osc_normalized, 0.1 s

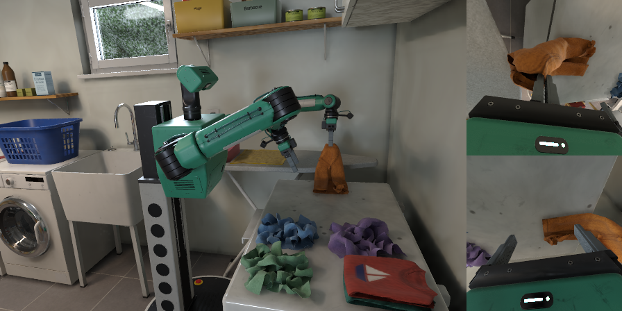R 455 155 126, 42 1 -91, -1 100 0, 110. L 614 391 163, -2 -31 -95, -4 -95 31, 4. Base. Camera 532 -1210 551, -24 93 -26, 97 24 -6

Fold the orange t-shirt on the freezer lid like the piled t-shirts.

[0.003, -0.002, 0.003, 0.000, 0.000, 0.000, -0.99, -0.003, -0.037, 0.031, 0.063, 0.000, -0.001, 0.95, 0.000, 0.000, 0.000]
